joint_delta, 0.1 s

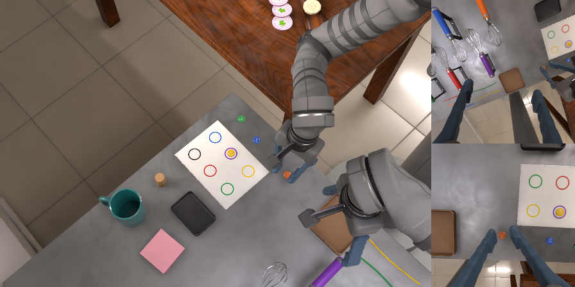R joints 17 28 -22 128 140 164 131, 428 -221 45, 18 2 -98, 24 -97 2, 28. L joints 97 12 -86 92 137 -118 89, 491 -30 253, 0 0 -100, -50 -86 0, 124. Camera 807 16 1185, -24 -32 -92, -77 64 -3

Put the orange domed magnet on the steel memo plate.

R512514488495538502516500 L500500500500500500500500
